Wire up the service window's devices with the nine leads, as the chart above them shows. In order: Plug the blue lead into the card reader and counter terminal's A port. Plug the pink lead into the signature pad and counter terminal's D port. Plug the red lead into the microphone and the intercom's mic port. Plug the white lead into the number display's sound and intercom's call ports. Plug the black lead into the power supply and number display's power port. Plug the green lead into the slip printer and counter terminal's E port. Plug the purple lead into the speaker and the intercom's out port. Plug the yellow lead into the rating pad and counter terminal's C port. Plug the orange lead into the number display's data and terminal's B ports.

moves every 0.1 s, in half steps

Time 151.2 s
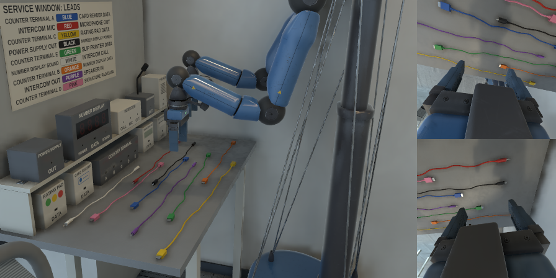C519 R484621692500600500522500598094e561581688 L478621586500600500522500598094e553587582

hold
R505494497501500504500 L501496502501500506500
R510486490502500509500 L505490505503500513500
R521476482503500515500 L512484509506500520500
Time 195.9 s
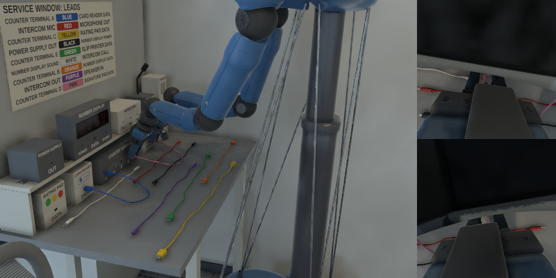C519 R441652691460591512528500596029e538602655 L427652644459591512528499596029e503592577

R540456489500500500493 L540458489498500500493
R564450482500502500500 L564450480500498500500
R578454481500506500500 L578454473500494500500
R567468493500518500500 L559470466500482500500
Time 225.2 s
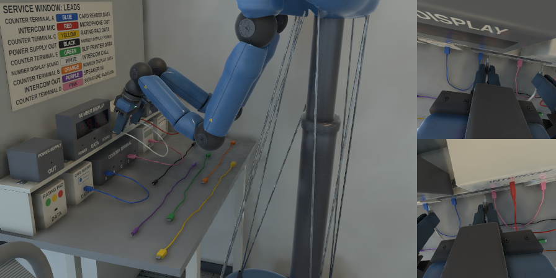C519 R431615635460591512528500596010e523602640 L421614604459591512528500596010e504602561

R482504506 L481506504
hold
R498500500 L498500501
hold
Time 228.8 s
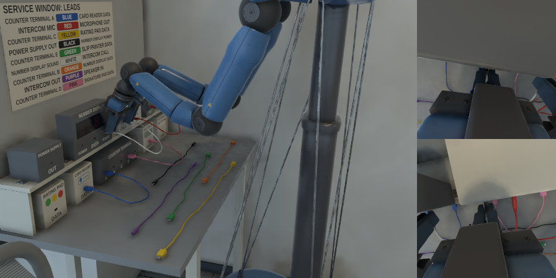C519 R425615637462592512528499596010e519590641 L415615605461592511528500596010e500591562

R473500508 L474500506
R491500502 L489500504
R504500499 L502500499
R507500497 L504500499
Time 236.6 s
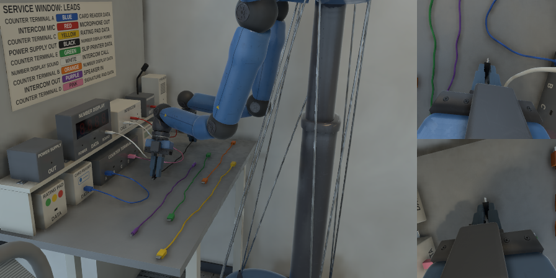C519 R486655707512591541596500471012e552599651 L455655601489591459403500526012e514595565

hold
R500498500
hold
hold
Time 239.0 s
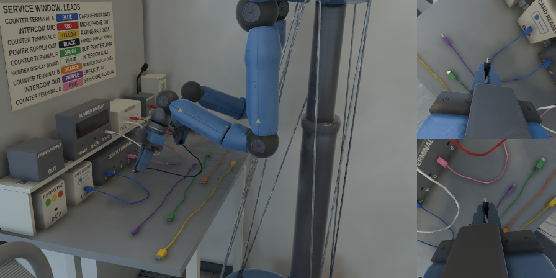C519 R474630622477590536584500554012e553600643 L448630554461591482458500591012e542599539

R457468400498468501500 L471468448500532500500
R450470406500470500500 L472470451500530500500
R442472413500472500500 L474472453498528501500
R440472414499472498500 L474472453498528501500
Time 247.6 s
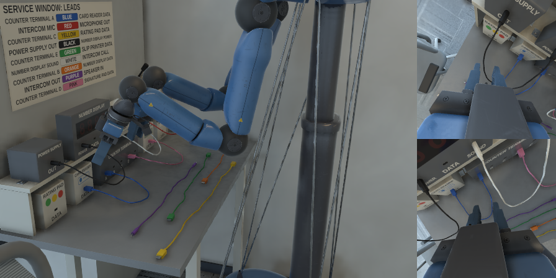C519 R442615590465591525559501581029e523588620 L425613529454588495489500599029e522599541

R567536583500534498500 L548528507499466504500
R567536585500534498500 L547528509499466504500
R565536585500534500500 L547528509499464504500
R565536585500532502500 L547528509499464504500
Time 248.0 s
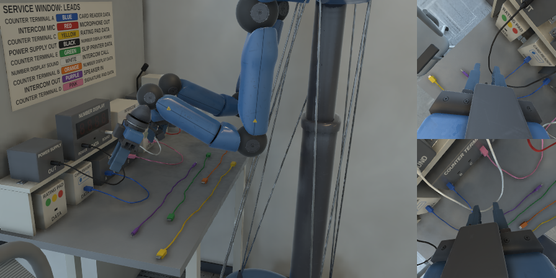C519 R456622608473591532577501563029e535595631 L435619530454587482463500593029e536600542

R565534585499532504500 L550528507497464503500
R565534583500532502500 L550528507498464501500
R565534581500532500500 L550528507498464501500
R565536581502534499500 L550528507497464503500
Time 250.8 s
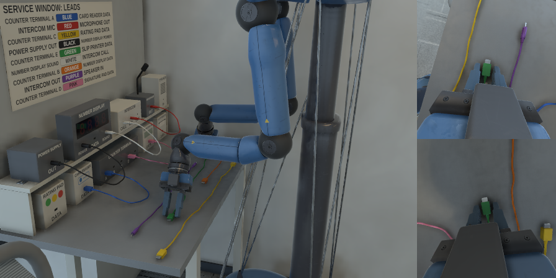C519 R503662673509590542598500479029e577598647 L475661537488581442402500520029e551598533

hold
R500502500498498500471 L500502500500500500471
hold
R500502498500500500500
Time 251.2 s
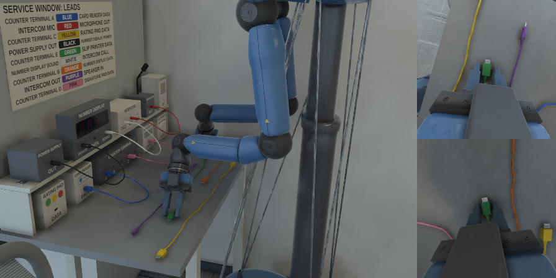C519 R503662673509591541598500480028e577598647 L475661537488581442402500520027e551598533

hold
R500502500
hold
R500496502 L498496500
R500486502 L500486500
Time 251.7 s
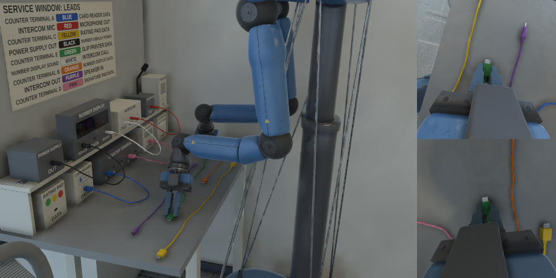C519 R503661673509591542598500480017e577598647 L475661537488581443402500521017e551598533

R500472500 L500472500
R500460500 L500462498
R500466500 L500466498
R502484500 L500482500
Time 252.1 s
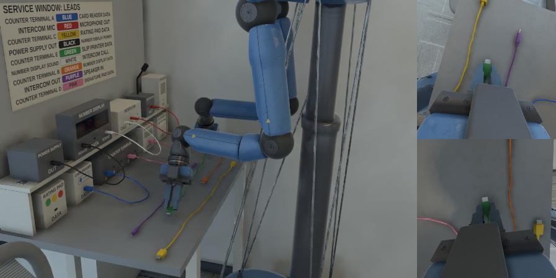C519 R503655673509591541598500480017e578598647 L475654537488581443402500520017e552598533

R500496500 L500496500
hold
L500500500
hold
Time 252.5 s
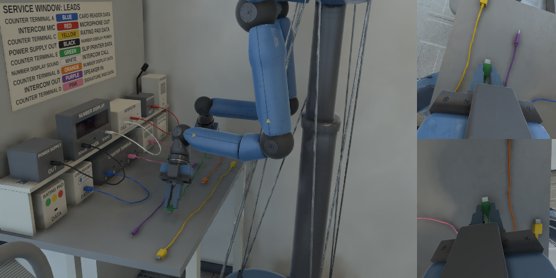C519 R503654673509591542598500480017e578598647 L475654537488581442402500520017e552598533

R500496500 L500496502
R500474500500498500500 L501474506500502500500
R496452501500496500500 L501452515500506500500
R489450514498486500500 L499450539502516500500
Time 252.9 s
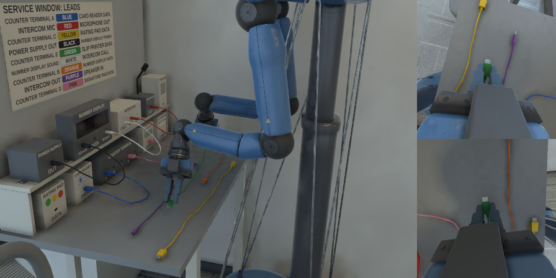C519 R503649673508591542598500481017e578598647 L475648538487581443403500523017e552597532

R482460527496476501500 L498460563502526499500
R477478536496470501500 L497478577503532497500
R476494540498468500500 L496494581505536497500
R476500540498468500500 L496502581505536497500
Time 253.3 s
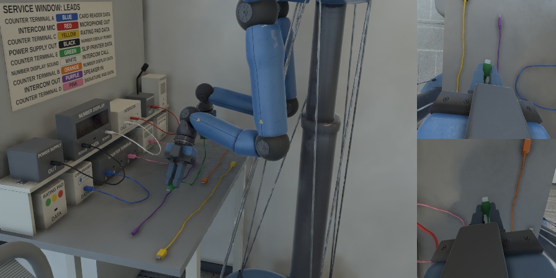C519 R498643680499592539600500502017e577598644 L474643554475582449410500544017e548598530

R477502538496468501500 L498504582505536497500
R477502538496468499500 L497504583505536497500
R477502538496468499500 L497504583505536497500
R477502538496466499500 L497504583505536497500
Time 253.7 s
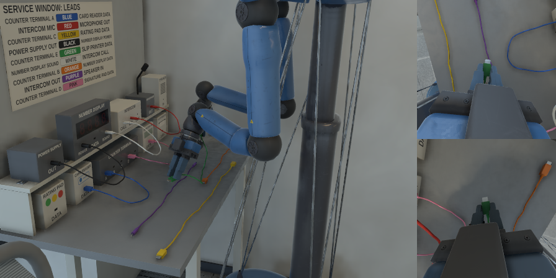C519 R493644688491593535596500527017e574599642 L474643572464584460426500567017e542599531

R476500540496466499500 L498504582505536497500
R479502538496468499500 L498502582503536497500
R479502538496468499500 L500502582503536495500
R477500538497468497500 L499502584503536495500
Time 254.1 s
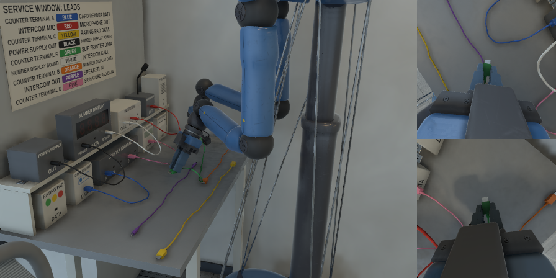C519 R488644697483594528587501550017e568599643 L473644590457586472447500585017e537600537

R477500536497468497500 L500502582503536497500
R479502536499468498500 L500502582503536497500
R479502538499468498500 L500502582503536495500
R479502538497468497500 L500502582503536495500
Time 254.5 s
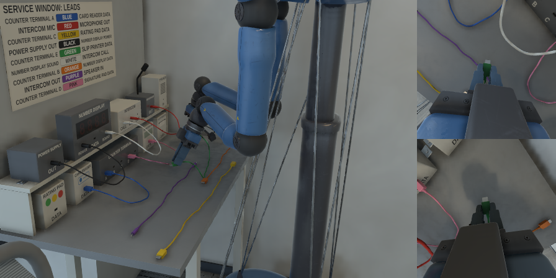C519 R483645705479595522572500570017e560600647 L473644608454588486471501596017e533600544

R479502536497468497500 L500502582501536496500
R482500533499470496500 L484500578501534496500
R485500531499472496500 L470500575501530496500
R482502533499472498500 L474500576501530496500
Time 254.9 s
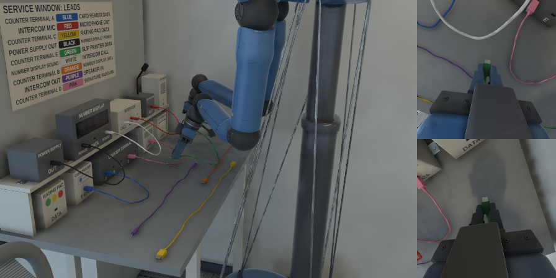C519 R479645713477596515554500584017e553599653 L470645626455589498497501600017e529599554

R479502536499470498500 L489502582501534496500
R474502539499468498500 L504502581501536496500
R471504538500470500500 L507500576501534496500
R467508529501480504500 L471500563501524496500
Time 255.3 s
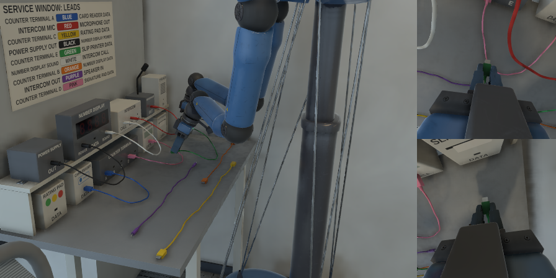C519 R473646721476597508533500595017e545598661 L469645643458590509522501597017e525597564

R464512521504490509500 L429500549500512498500
R461514516505496513500 L405506538503504505500
R458514511505498515500 L399512530505502513500
R458514511505500515500 L404520525506500520500
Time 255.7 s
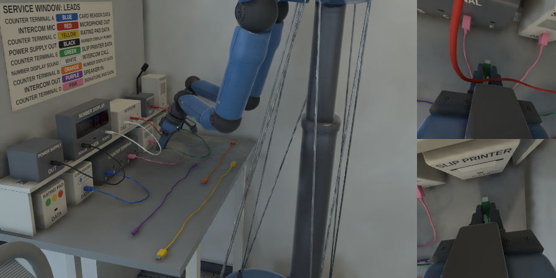C519 R465650725467594509528500596017e542597664 L451647653456589513528500596017e516592575

R460514511505502515500 L417524522507500524500
R467512509504500511500 L437520516508500520500
R474508506 L457512510505500513500
R478504505501500502500 L472508506
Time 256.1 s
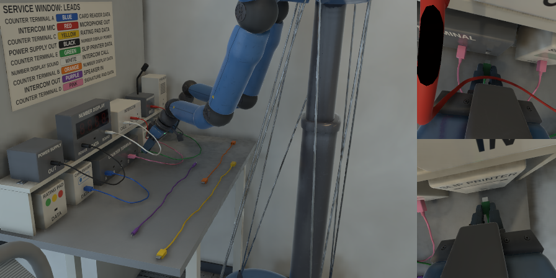C519 R457652727460591511528500596017e539596666 L436651657444581516528500596017e511588580

R482502506 L481506504
R491502502 L489502502
hold
hold
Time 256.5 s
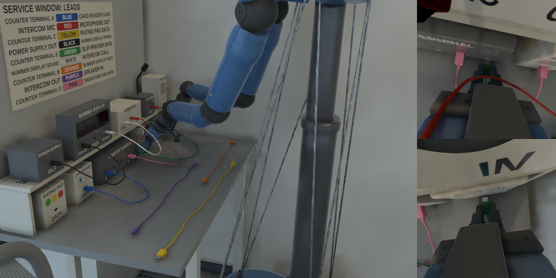C519 R455653728460591512528500596017e538595667 L434652657444581516528500596017e509587582

hold
hold
R496500501 L496500501
R491500502 L491500502
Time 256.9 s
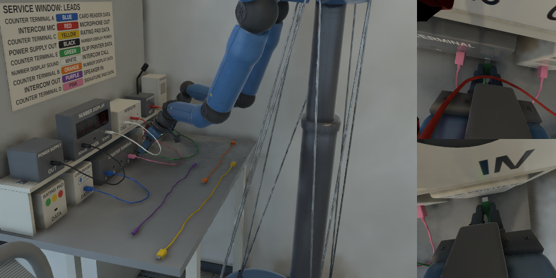C519 R455653728460591512528500596017e538595667 L433652657444581516528500596017e509587582

R489500504 L489500502
R489498504 L489500504
R487498503 L487498505
R483498504 L483498504
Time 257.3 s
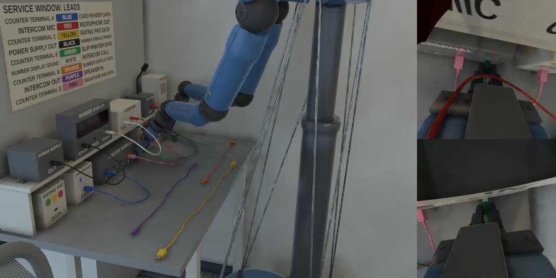C519 R453653729460591512528500596017e536594669 L431653658444581516528500596017e507585584

R473498508 L473498508
R464498512 L467498511501500502500
R467498511 L469498511
R478498507 L478498507
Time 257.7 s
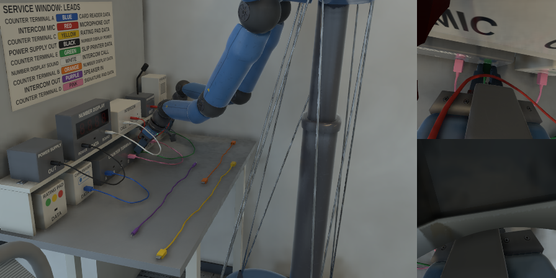C519 R451653729462592511528500596017e533592671 L430653658445582516528500596017e504583586

R491498504 L491498504
R504498501 L504498501
R504498499 L504498499
hold
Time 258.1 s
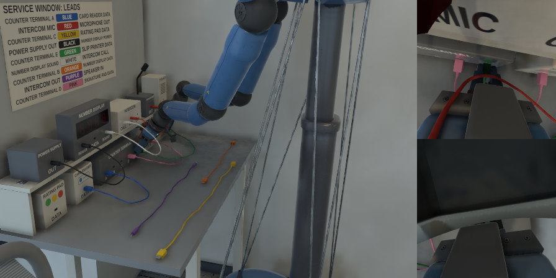C519 R451653729460591512528500596017e535594669 L430653658444581516528500596017e506585584

L502498499
hold
R500498498500500502512 L502498499500500500512
R500498498
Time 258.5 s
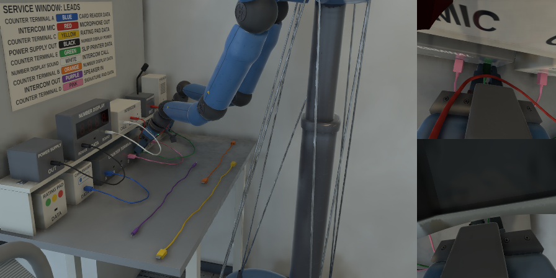C519 R451653729460591512528500596017e535594669 L430653658444581517528500596017e506585584

hold
hold
hold
hold
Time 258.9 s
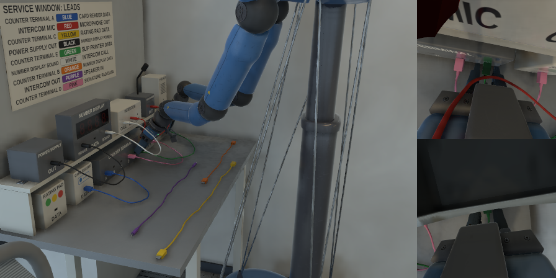C519 R451653729459590512528500596029e535594669 L430652658444581517528500596029e506585584

hold
hold
hold
R507488497 L507488497
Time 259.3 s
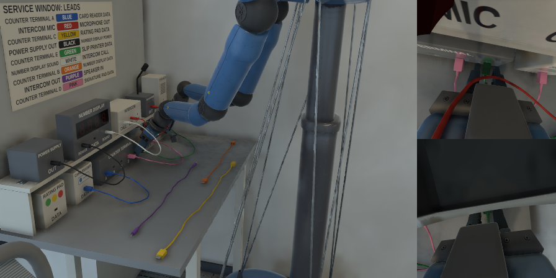C519 R451653729459591512528500596029e535594669 L430653658444581517528500596029e506585584

R515478495 L513476495
R524470493 L525472491
R528470492 L528470492
R520480494 L520482494
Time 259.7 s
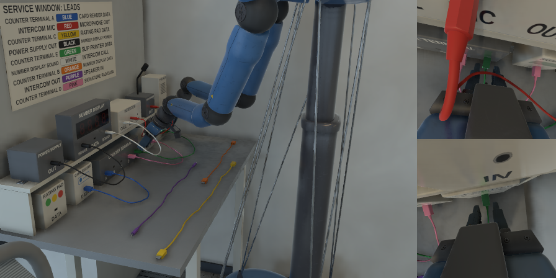C519 R456647728459590512528500596029e539595666 L435647657444581517528500596029e510588580

L505494497
hold
hold
hold
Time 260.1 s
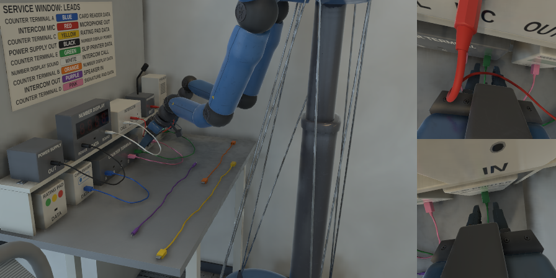C519 R457647727459591512528500596029e539596666 L435646657444581517528500596029e511589580

hold
hold
R498500501 L498498501 B498499500
R491500502 L493500503 B496499500
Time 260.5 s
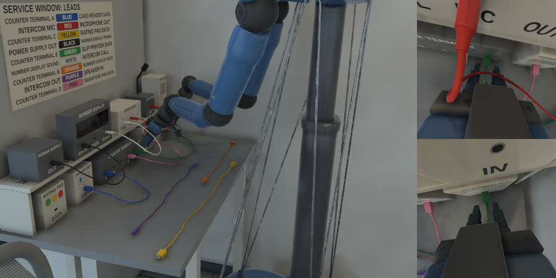C519 R457647727459591512528500596029e539595666 L435646657444581517528500596029e511588580

R487500503 L489500504 B494500500
R485500503 L485498503 B492500500
R481498502 L479498503 B489500500
R476496505 L474498504 B487500500
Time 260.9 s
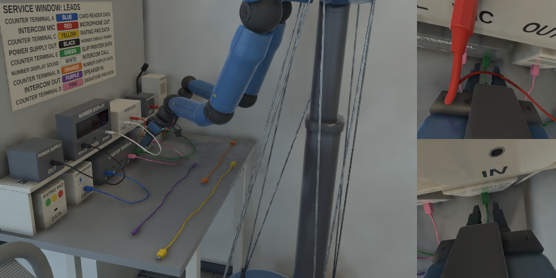C519 R456647728459591512528500596029e540594667 L435646657444581517528500596029e512587581

R474498506 L474498504 B486500500
R472498506 L474498506 B485499500
R472498506 L474498506 B485499500
R474500506 L474498506 B486500500
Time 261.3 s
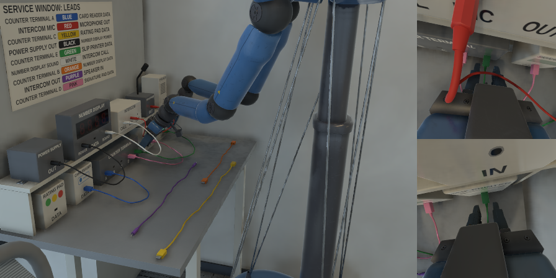C519 R457647728459591512528500596029e542592669 L435646657444581517528500596029e514583583

R476500505 L476500505 B488500500
R479498503 L479498503 B489500500
R483498502 L483500502 B491500500
R489500502 L487500503 B494500500
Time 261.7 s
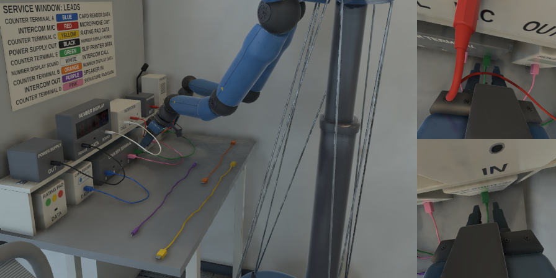C519 R457647727459591512528500596029e543590670 L436646657444581517528500596029e515580584

R493500503 B497500500
hold
hold
hold
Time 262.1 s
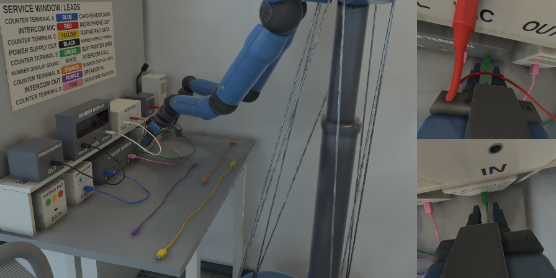C519 R457647728459591512528500596029e543590670 L436646657444581517528500596029e515580585

hold
hold
R527494492500500500493 L527498492500500500493
R555492484 L553500485
